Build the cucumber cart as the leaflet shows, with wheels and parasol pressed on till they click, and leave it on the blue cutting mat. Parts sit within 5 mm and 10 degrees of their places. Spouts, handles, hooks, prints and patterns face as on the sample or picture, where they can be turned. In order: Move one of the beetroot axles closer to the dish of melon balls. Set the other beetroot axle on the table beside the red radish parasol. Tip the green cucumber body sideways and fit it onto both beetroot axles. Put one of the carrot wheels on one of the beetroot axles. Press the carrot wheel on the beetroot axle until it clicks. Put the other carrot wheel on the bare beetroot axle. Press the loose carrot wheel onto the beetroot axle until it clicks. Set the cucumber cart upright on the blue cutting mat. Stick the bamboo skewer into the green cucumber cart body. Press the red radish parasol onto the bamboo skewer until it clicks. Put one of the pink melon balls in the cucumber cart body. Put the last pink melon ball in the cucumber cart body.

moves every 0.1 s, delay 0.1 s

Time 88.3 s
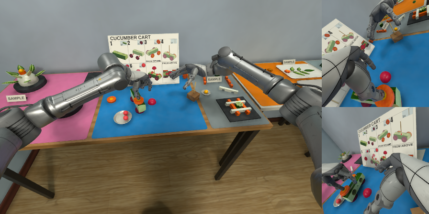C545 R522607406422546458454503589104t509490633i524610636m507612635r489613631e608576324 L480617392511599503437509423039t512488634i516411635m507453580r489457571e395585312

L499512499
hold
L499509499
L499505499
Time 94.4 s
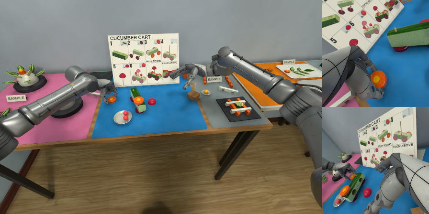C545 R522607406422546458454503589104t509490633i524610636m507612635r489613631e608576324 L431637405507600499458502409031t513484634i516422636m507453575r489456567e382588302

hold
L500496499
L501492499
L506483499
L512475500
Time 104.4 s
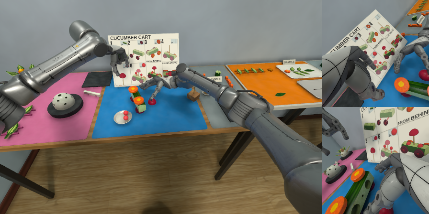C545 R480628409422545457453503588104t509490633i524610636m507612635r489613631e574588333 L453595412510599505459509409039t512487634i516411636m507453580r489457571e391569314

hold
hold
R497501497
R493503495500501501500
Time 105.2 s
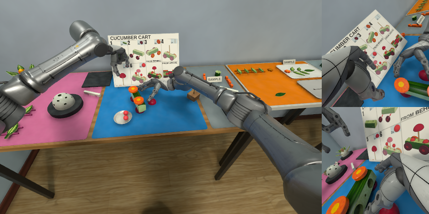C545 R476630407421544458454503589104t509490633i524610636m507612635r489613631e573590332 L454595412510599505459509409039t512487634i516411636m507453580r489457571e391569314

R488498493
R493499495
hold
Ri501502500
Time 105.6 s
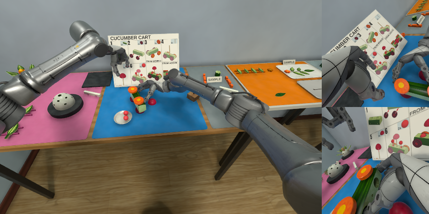C545 R471631405421544458454503589104t509490633i524610635m507612635r489613631e572589333 L454595412510599505459509409039t512487634i516411636m507453580r489457571e391570314

R500498498t501505501i501502499m500499500r500498500
Rt501509501m500495500r500494500
Rt502511501i500501500m500492500r500491500
R501499498t500503500m500490500r500490500
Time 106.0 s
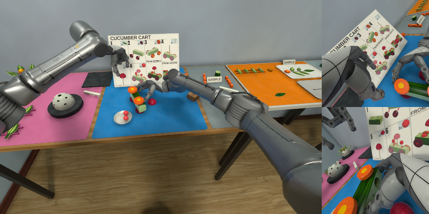C545 R470631405421544458454503589101t509494633i525612635m507611635r489610631e572589333 L454595412510599505459509409039t512487634i516411636m507453580r489457571e391570314

Rt500501501i500498501m499500500r500496500
Rt500507501i499493502m500499500
Rt501515501i499491502m500499500r500502500
Rt501518501i499490502m500496500
Rt500516501m500495500
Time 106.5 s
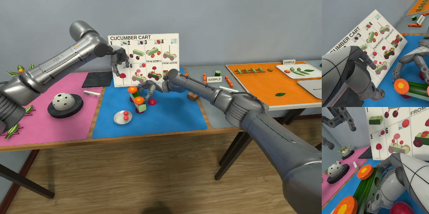C545 R470631405421544458454503589093t510499634i525609636m507608635r489603631e572590333 L454595412510599505459509409039t512487634i516411636m507453580r489457571e391570314

Rt500515501m500494501r500499500
Rt500515501
Rt500515500i500494501
Rt499515501
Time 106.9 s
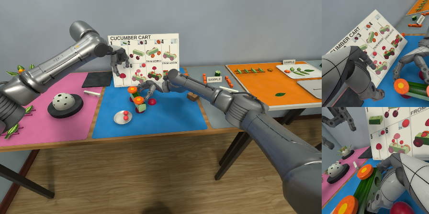C545 R470631405421544458454503589090t510501634i525607636m507606636r489603631e572590333 L454595412510599505459509409039t512487634i516411636m507453580r489457571e391570314

Rt499515501i500495501
R500497499t499514501
R500495499t499514500
R500493499t499514500
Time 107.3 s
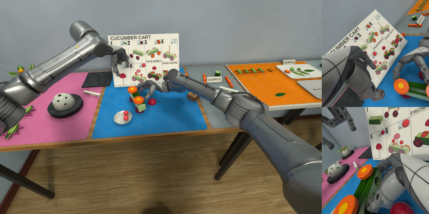C545 R470631405421545458454503589089t511501634i525607636m507607636r489603631e572589333 L454595412510599505459509409039t512487634i516411636m507453580r489457571e391570314

R501491498t499514500
R501491498t498513500m500494500
R501492498t498513500
Rt498513500i500495501
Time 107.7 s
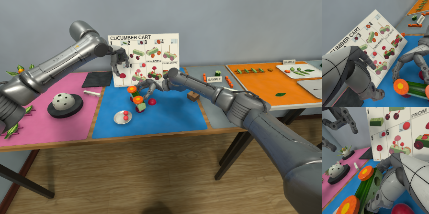C545 R470628404421545458454503589089t511502634i525607636m506607636r489603631e573588333 L454595412510599505459509409039t512487634i516411636m507453580r489457571e391570314

Rt498513500
Rt498514500
Rt498514500
R501496498t498514500
R501493498t498514500
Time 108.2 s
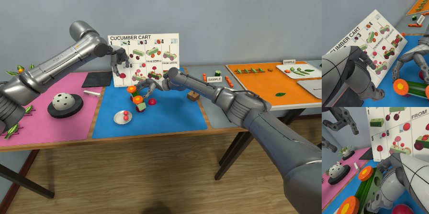C545 R470628404421545458454503589089t511502634i525607636m506607635r489603631e573588333 L454595412510599505459509409039t512487634i516411636m507453580r489457571e391570314

R501490499t497513500
R504485499501500497500t497513500
R508481499502500494500t497514500i500496501
R513479499504501489500t497514501
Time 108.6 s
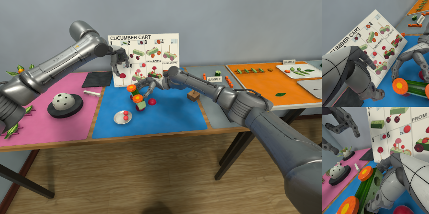C545 R471625404422546458454503589089t511501634i525607636m506607635r489603631e575586333 L454595412510599505459509409039t512487634i516411636m507453580r489457571e391570314

R517481499506501486500t497514501e516461508
R519484499507501484500t497513500e514455508
R519486499507501483500t497513500
R519489499507501482500t496513500
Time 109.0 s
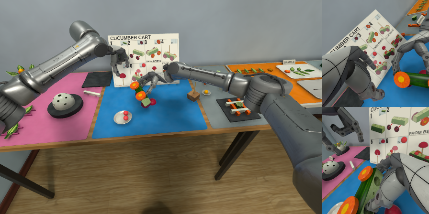C545 R477619405431562463456504590089t511502634i526607636m506607635r489603631e583570336 L454595412510599505459509409039t512487634i516411636m507453580r489457571e391570314

R519491499507501482500t496513500
R519494499507501483500t496513500
R519495499507501483500t496513500
R519496499507501482500t496513500
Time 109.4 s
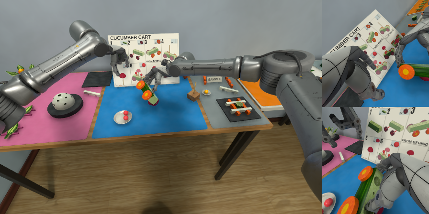C545 R486617406448581472459505591089t511502634i526607636m506607635r489603631e586553337 L454595412510599505459509409039t512487634i516411636m507453580r489457571e391569314

R518496499507501482500t496513500e495479501
R518496498507501483500t496513500e495482501
R519496499507501483500t496513500m501494501e496484500
R519497499507501483500t495513500e493485501
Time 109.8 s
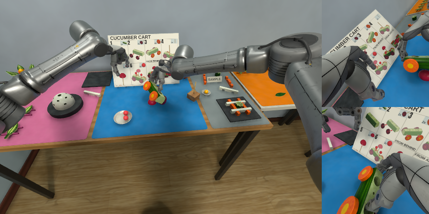C545 R494617406469593482462506592089t511502634i526607636m507607635r489603631e586544337 L454595412510599505459509409039t512487634i516411636m507453580r489457571e391569314

R518498499507501482500t495513500
R517499498507502482500t495513500m500493500
R517500498507501482500t495513500
R518502499507501483500t495513500
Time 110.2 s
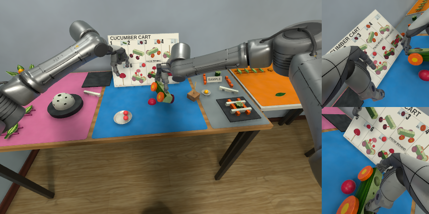C545 R502618407493599492465505594089t511502634i526607636m507607636r489603631e585538337 L454595412510599505459509409039t512487634i516411636m507453580r489457571e391569314

R518505499507501483500t495513500
R517508499507502483500t495513500
R516510499506501483500t495513500
R513511499505501486500t495513500e485503504
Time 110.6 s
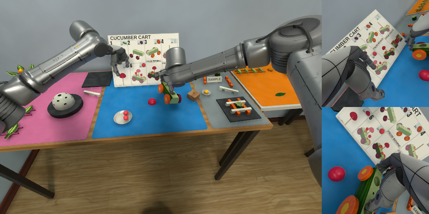C545 R511620408517599503468503595089t511502634i526607636m507607636r489603631e582537337 L454595412510599505459509409039t512487634i516411636m507453580r489457571e391569314

R510511499504500490500t495513500e487506504
R505509499502500495500t495513500i499496501e491507503
R502507498t495513500e495507502
R501502499500500499500t495513500e495506502
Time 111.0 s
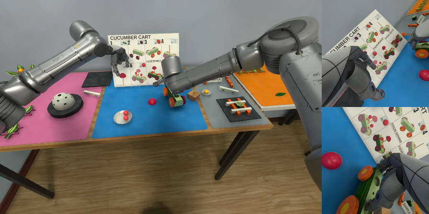C545 R515625408531595508469502595089t511502634i526607636m507607636r489603631e579538338 L454595412510599505459509409039t512487634i516411636m507453580r489457571e391569314

Rt495513500e496502501
Rt495513500
R500497498t495513500
Rt495513500
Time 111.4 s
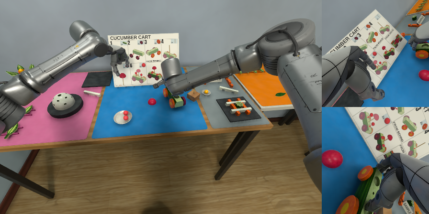C545 R516627408532594509469502595089t511502634i526608636m507607636r489603631e578539338 L454595412510599505459509409039t512487634i516411636m507453580r489457571e391569314

Rt494513500
Rt494513500
R500498499t494513500
R500499499501500498500t494513500
R499500498502500497500t494513500i500496501
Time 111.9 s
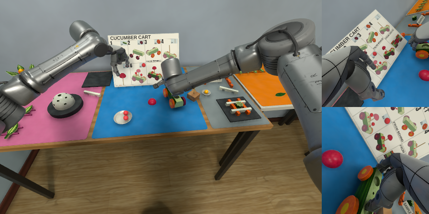C545 R515627408532594509469502595089t511502634i526608636m507607636r489603631e578539338 L454595412510599505459509409039t512487634i516411636m507453580r489457571e391569314

R499501498502500496500t494513500
R499501498501500497500t494513500
R499501498t494513500
R500501498t497506500i500498500m500497500
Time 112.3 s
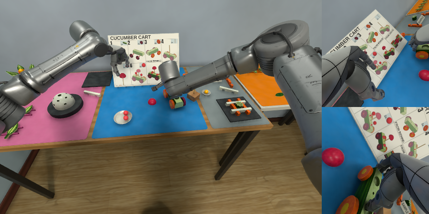C545 R515628408536593511469501595089t511502634i526608636m507607636r489603631e576540339 L454595412510599505459509409039t512487634i516411636m507453580r489457571e391569314

Rt500501500i499500500m500499500
Rt500499500i500501500m500501500r500501500
hold
Rt500499500i500501500m500501500r500502500
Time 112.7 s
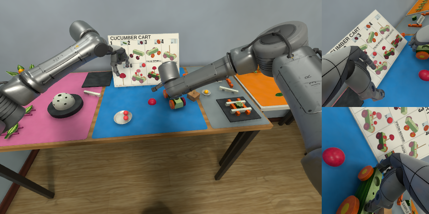C545 R515628408536593511469501595092t510500634i526609636m507608635r489603631e576540339 L454595412510599505459509409039t512487634i516411636m507453580r489457571e391570314

Ri500501500m500501500r500502500
Rt499496500i500502500m500504500r500506500
Rt499491499r500508500
Rt499490499i499501500m499503500r500507500
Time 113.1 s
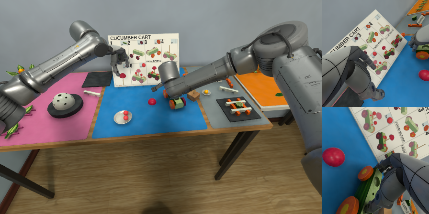C545 R515628408536593511469501595099t510496634i526612635m507611635r489608631e576540339 L454595412510599505459509409039t512487634i516411636m507453580r489457571e391570314

Rt499495499
Rm499500500
Rt500502501
hold
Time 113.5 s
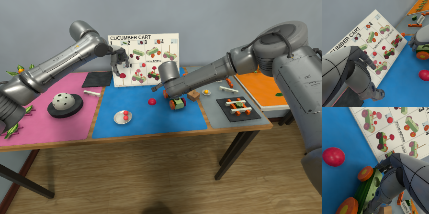C545 R515628408536593511469501595104t509489633i525612635m506613635r489613631e576540339 L454595412510599505459509409039t512487634i516411636m507453580r489457571e391570314

hold
R501495499
R501491499
R500483499
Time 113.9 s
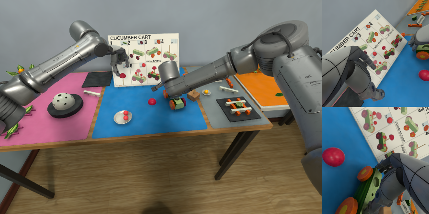C545 R515628408536593510469501595104t509491633i525612635m506613635r489613631e576540339 L454595412510599505459509409039t512487634i516411636m507453580r489457571e391570314

R500477499
R500470499e500481497
R501467498e500478496
R501469499
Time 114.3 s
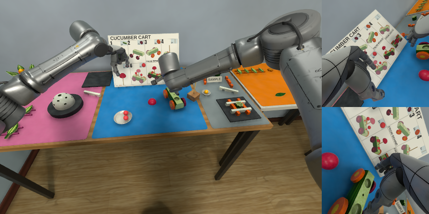C545 R515618408536593511469501595104t509491633i525612635m506613635r489613631e577534338 L454595412510599505459509409039t512487634i516411636m507453580r489457571e391570314

R501477499
R500487499
hold
hold
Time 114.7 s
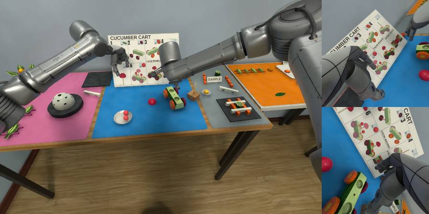C545 R515610408536593511469501595104t509491633i525612635m506613635r489613631e578528337 L454595412510599505459509409039t512487634i516411636m507453580r489457571e391569315

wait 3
Ri499500500m500493500r500498500
Ri496500500m499472494r499479500
Rt500499500i493500500m499446474r499445484
Ri493500500m501446451r500438457
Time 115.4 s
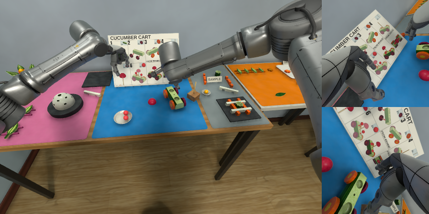C545 R515610408536593511469501595096t509491633i522613635m505592632r488599632e578528337 L454595412510599505459509409039t512487634i516411636m507453580r489457571e391569314

Rr501457444
Rr502485459
Rm500498492r501498482
Rm500499494r501500494
